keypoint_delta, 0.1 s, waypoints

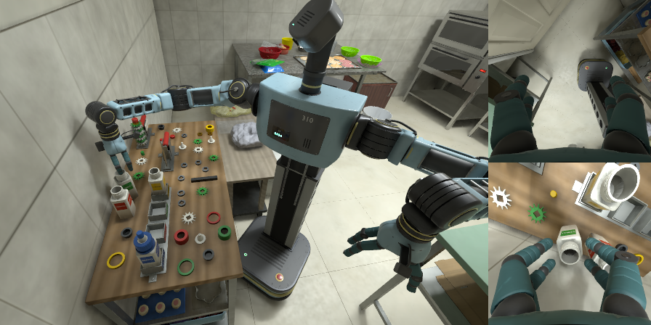R -438 597 633, 0 100 0, 58 0 -82, 46, tips 19 -31 131, 19 31 131, -19 31 131, -19 -31 131. L 330 488 226, 0 100 0, -83 0 56, 112, tips 19 66 131, 19 -66 131, -19 -66 131, -19 66 131. Base. Camera 1628, 3 66 75, 100 -5 0

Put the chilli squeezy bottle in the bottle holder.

R501507499495500502501500496t500501501i500500500m500500500r500500500 L501500500499500500499500500 B500500500
